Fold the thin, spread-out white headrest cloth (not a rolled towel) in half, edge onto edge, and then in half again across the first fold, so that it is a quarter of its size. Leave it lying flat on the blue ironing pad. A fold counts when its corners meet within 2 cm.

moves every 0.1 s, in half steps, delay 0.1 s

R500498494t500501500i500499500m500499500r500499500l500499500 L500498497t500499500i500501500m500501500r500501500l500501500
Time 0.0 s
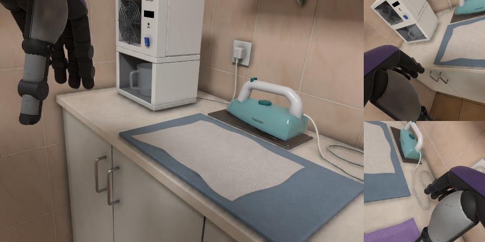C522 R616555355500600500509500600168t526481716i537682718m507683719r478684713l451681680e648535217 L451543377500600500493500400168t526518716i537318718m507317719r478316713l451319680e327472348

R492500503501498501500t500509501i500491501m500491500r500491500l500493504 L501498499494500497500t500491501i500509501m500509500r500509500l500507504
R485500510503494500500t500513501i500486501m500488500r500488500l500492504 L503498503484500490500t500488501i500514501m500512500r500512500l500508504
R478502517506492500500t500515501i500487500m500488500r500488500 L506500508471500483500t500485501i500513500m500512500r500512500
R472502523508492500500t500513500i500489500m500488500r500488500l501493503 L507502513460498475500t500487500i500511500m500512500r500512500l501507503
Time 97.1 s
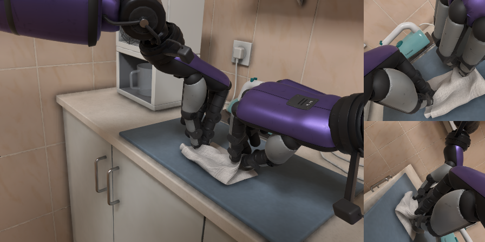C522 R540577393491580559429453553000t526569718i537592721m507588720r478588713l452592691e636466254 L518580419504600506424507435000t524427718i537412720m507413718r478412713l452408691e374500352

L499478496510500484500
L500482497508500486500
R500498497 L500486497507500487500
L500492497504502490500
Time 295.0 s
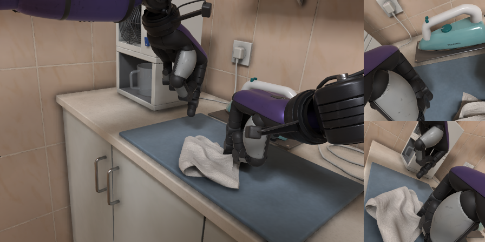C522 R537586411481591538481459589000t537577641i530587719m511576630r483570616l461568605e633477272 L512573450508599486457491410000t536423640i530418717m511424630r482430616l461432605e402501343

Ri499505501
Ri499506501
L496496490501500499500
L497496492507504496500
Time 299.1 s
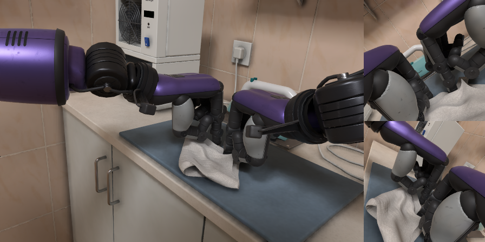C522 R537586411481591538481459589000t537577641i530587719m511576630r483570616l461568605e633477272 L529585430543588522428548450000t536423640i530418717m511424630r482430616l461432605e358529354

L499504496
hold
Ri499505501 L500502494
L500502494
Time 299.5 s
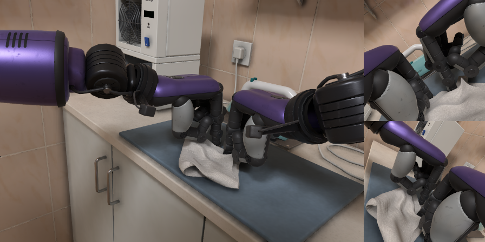C522 R537586411481591538481459589000t537577641i530587719m511576630r483570616l461568605e633477272 L529585430543588522428548450000t536423640i530418717m511424630r482430616l461432605e358530354

Li500498501
L500502494i500497501
hold
Li499498501
Ri499506501
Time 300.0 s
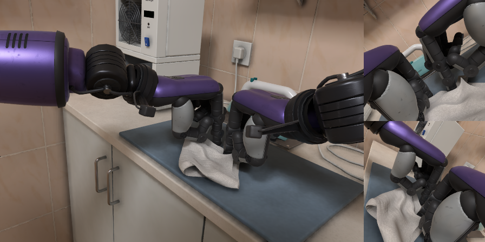C522 R537586411481591538481459589000t537577641i530587719m511576630r483570616l461568605e633477272 L529585430543588522428548450000t536423640i530416718m511424630r482430616l461432605e358530353

L501502496
L501502499
L501502501
L503502503
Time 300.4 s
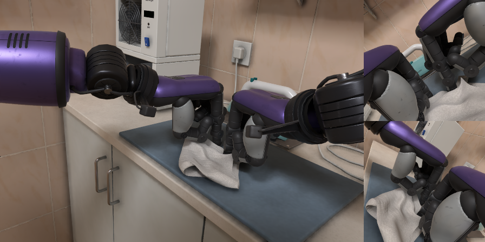C522 R537586411481591538481459589000t537577641i530587719m511576630r483570616l461568605e633477272 L529586430543588522428548450000t536423640i530417718m511424630r482430616l461432605e359530353

L501502504
L500502503
L500502503
L501502504i499496501
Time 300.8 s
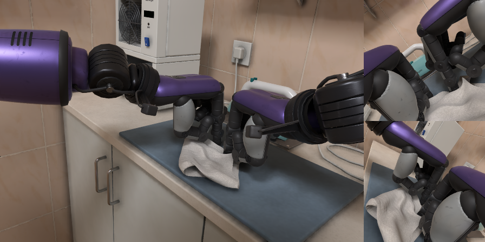C522 R537586411481591538481459589000t537577641i530587719m511576630r483570616l461568605e633477272 L529586431543588522428548450000t536423640i530418717m511424630r482430616l461432605e360529354

hold
Ri499507501
Li499494502
hold
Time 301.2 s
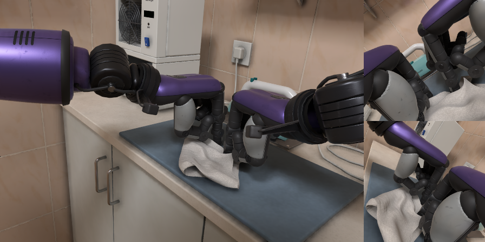C522 R537586411481591538481459589000t537577641i530587719m511576630r483570616l461568605e633477272 L530586432543588522428548450000t536423640i530418717m511424630r482430616l461432605e361528354

L499498496i499494502
L500484497
L500462500499502501500i500499500
L486448514i500503499
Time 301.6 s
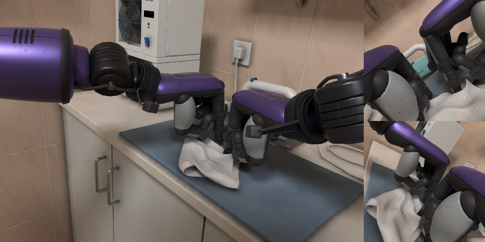C522 R537586411481591538481459589000t537577641i530587719m511576630r483570616l461568605e633477272 L530584433543588522428548450000t536423640i529412719m511424630r482430616l461432605e361528354

L465444536
R499500499 L450458552496496504500i500503499
L444476557487490507500
R500502497 L457488545482484510500i500501500
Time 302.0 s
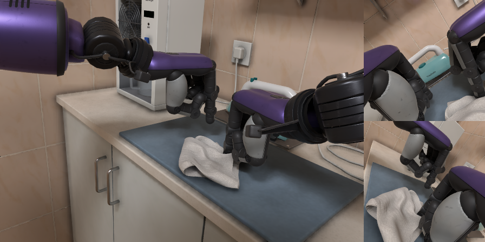C522 R537586411481591537481459589000t537577641i530587719m511576630r483570616l461568605e632477272 L522574442540589520428545447000t536423640i530416718m511424630r482430616l461432605e359515355

L471492530482480513500
Ri498508502 L482492516482476516500
L487494510482476516500
L490494507482476516500
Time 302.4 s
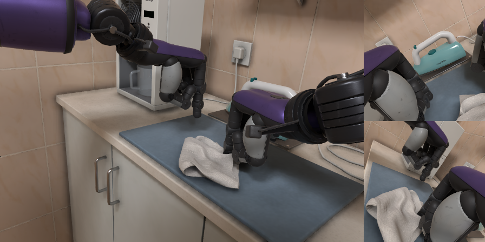C522 R537586411481591538481459589000t537577641i529587719m511576630r483570616l461568605e632477272 L515573449530595510433529431000t536423640i530418717m511424630r482430616l461432605e364508354

L492496506482476519500
Ri499506501 L494496503482478519500
L497496500482478516500
R499500499 L496496499485478516500
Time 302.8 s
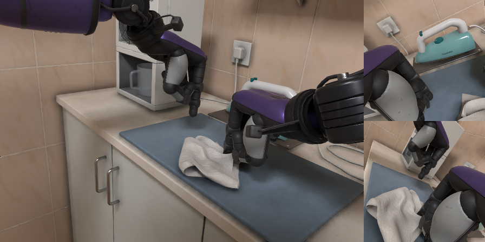C522 R537586411481591537481459589000t537577641i529588719m511576630r483570616l461568605e632477272 L513573450519598497444508418000t536423640i530418717m511424630r482430616l461432605e377502352

Ri499506501 L494496497486480514500
R500500497 L496496493489484514500
L496500490492488511500
L497500489496492507500
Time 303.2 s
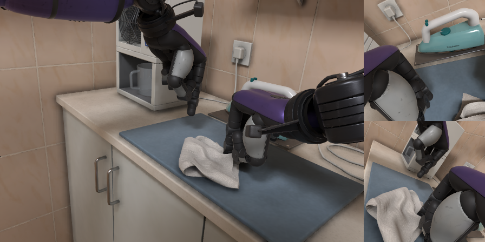C522 R537586411481591537481459589000t537577641i530587719m511576630r483570616l461568605e632477272 L512572450511598486455493411000t536423640i530418717m511424630r482430616l461432605e395500346

R500502497
hold
hold
R500500497
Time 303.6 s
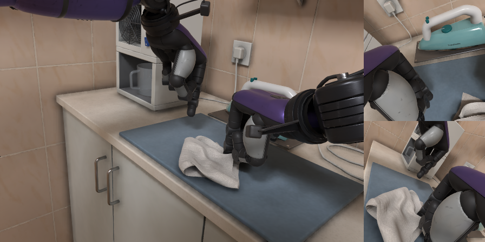C522 R537586411481591538481459589000t537577641i530587719m511576630r483570616l461568605e632477272 L512573450509598485457490410000t536423640i530418717m511424630r482430616l461432605e401499343

L494498489501500501500
R500502497i499507501
R500502500
R503500508
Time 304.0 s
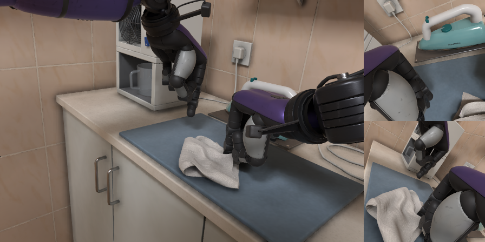C522 R537586411481591538481459589000t537577641i530587719m511576630r483570616l461568605e632477272 L511573449508599486457491410000t536423640i530418717m511424630r482430616l461432605e401499344

R507502515i498508502
R510502521i498511502
R512500522
R509500522i498509502
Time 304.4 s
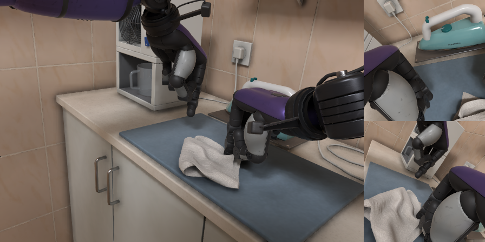C522 R538586414481591537480459589000t537577641i530586719m511576630r483570616l461568605e632477274 L511573449508599486457491410000t536423640i530418717m511424630r482430616l461432605e401499344

R509500522
R506500523
R503500523
R502500524
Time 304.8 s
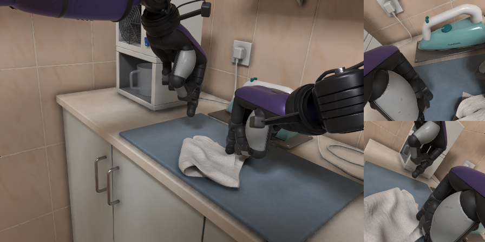C522 R539586419480591537480460589000t537577641i530586719m511576630r483570616l461568605e630476276 L512573449508599486457491410000t536423640i530418717m511424630r482430616l461432605e401499344

R500498523i498511502
R500498523
R500500523i498510502
R500500523
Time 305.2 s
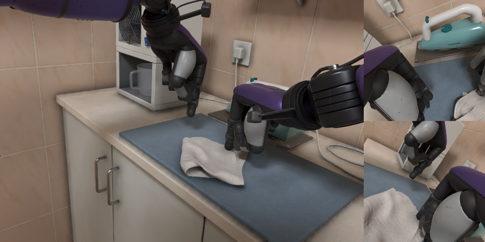C522 R539586424481591537480460589000t537577641i530587719m511576630r483570616l461568605e628475280 L512573449508599486457491410000t536423640i530418717m511424630r482430616l461432605e401499344

R502498524
R500500523
R500500523i498510502
Ri498511503
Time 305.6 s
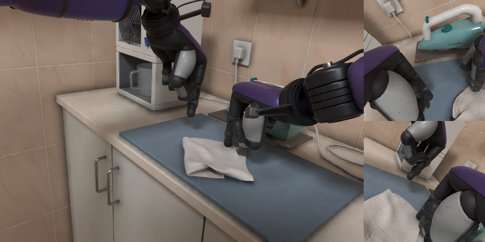C522 R539586430481591536480460589000t537577641i530586718m511576630r483570616l461568605e625475283 L512573449508599486457491410000t536423640i530418717m511424630r482430616l461432605e400499344

Ri498512503
Ri498509502
hold
Ri499504500
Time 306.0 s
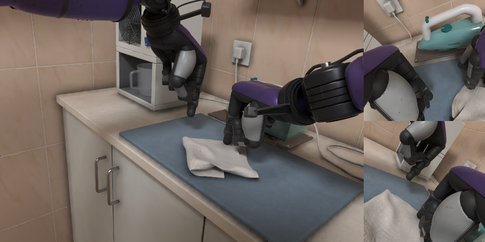C522 R540586431481591537480459589000t537577641i529591720m511576630r483570616l461568605e625476284 L512573449508599486457491410000t536423640i530418717m511424630r482430616l461432605e401499343

R499494499i499503500
R500482503
R503474503501502499500i499504501
R510480484i500501500
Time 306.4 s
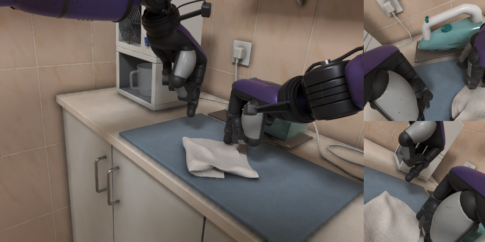C522 R540584432481591538481459589000t537577641i530586719m511576630r483570616l461568605e625475284 L512573449508599486457490410000t536423640i530418717m511424630r482430616l461432605e401499343

R515494464i500498500
R512508470
R505514486i500501500
R500512494
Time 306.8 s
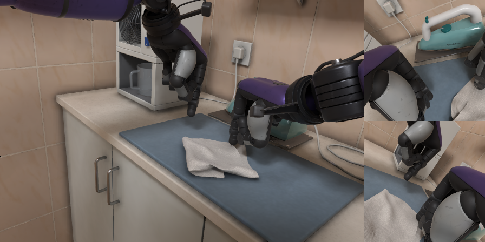C522 R542584427482590539481458589000t537577641i530584718m511576630r483570616l461568605e628475280 L512573449508599486457491410000t536423640i530418717m511424630r482430616l461432605e401499343

hold
R500494497i500498500
hold
Ri500499500
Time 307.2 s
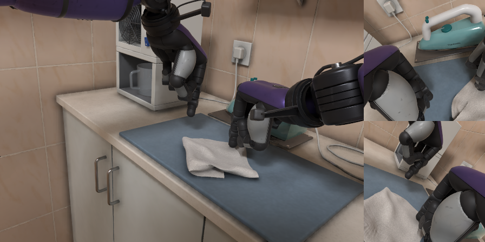C522 R542585426482591538481459589000t537577641i530583718m511576630r483570616l461568605e628476280 L512573449508599486457491410000t536423640i530418717m511424630r482430616l461432605e401499344

Ri500501500
hold
R500500497i500501500
R500502497
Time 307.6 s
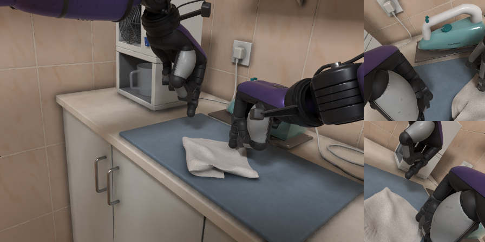C522 R542585427482591538481459589000t537576641i531580717m511576630r483570616l461568605e628476280 L512573449508599486457491410000t536423640i530418717m511424630r482430616l461432605e401499343

R500504497i499503501
hold
R500500497
Ri499504501
R501500499
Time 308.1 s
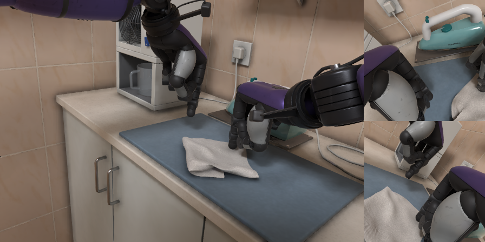C522 R542586426482591538481459589000t537577641i531581717m511576630r483570616l461568605e628477280 L512573449508599486457491410000t536423640i530418717m511424630r482430616l461432605e401499343

Ri499505502
hold
Ri499506502
hold
hold
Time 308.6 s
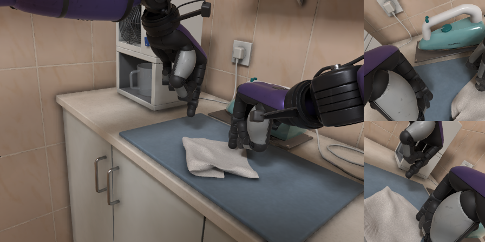C522 R542586426482591538481459589000t537577641i530585718m511576630r483570616l461568605e628477280 L512573449508599486457491410000t536423640i530418717m511424630r482430616l461432605e401499343

hold
Ri500501500
R506500500i500501500
R514500500i500499500
R518498498
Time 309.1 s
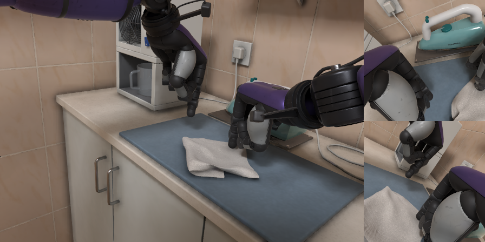C522 R542586427482591538481459589000t537577641i530586719m511576630r483570616l461568605e628477280 L511573449508599486457491410000t536423640i530418717m511424630r482430616l461432605e401499343

R520498500
R518500501i500498499
R517500500i500498499
R517500500
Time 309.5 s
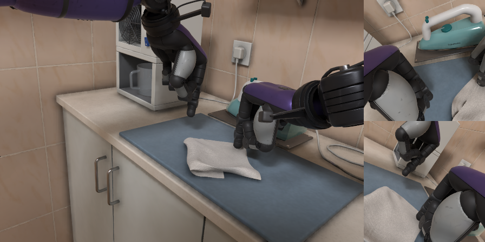C522 R546586427481591538481459589000t537577641i530585718m511576630r483570616l461568605e629477278 L512573449508599486457491410000t536423640i530418717m511424630r482430616l461432605e401499343

R518502498i500497499
R518502498500500500500i501497499
R518500498
R514502500i500498499
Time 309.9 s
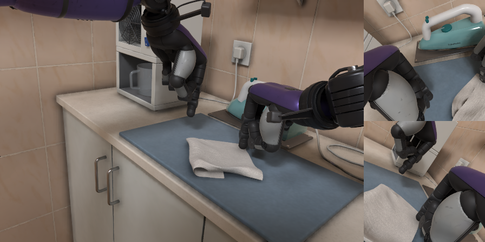C522 R549586427481591538481459589000t537577641i530583717m511576630r483570616l461568605e630478276 L511573449508599486457491410000t536423640i530418717m511424630r482430616l461432605e401499343

Ri500498499
Ri499500500
Ri500499499
R500496497500500500500i500497499
R501478493i501495498
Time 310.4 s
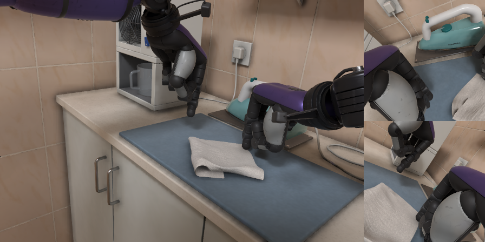C522 R551586427481591538481459589000t537577641i531582717m511576630r483570616l461568605e631478276 L511573449508599486457491410000t536423640i530418717m511424630r482430616l461432605e401499343

R505458489500498497500i501494498
R515448476497496494500i500502501
R522454463491492492500i499506503
R529460459490490490500i499506503
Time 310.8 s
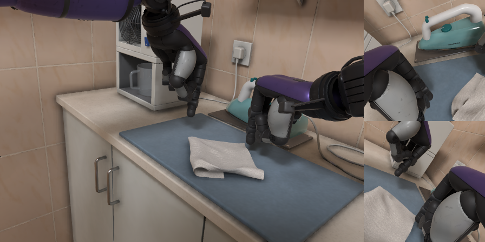C522 R553579425482591538479459589000t537577641i531577715m511576630r483570616l461568605e631472272 L512573449508599485457490410000t536423640i530418717m511424630r482430616l461432605e401499343

R536470454487486487500
R542478446484482485500
R542482448483484483500
R535488458483488486500
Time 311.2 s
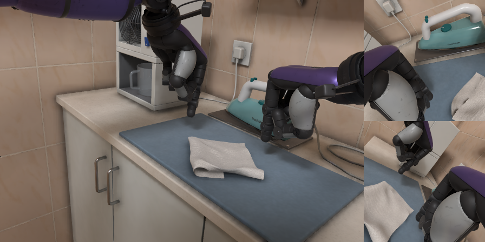C522 R560574414485594531467466588000t537577641i531581717m511576630r483570616l461568605e627455265 L512573449508599485457490410000t536423640i530418717m511424630r482430616l461432605e402499343

R525494471486492489500
R514498486
hold
hold
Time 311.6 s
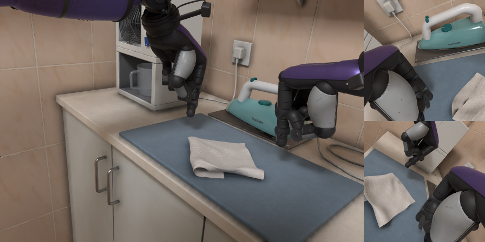C522 R565573408489597524460474588000t537577641i531581717m511576630r483570616l461568605e620443263 L511573449508599486457490410000t536423640i530418717m511424630r482430616l461432605e401499343

hold
hold
hold
R500496497
